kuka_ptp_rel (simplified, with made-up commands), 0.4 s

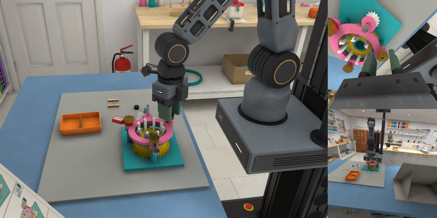R joints -12 7 130 0 44 58, 381 66 112, -1 -1 -100, -72 -70 1, 33. Torso joints 510. Base. Camera 529 799 573, -15 -84 -52, -99 16 3

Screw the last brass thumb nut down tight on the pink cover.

PTP_REL {A1 -0.07, A2 -0.11, A3 0.04, A4 -0.15, A5 -0.02, A6 -50.98}
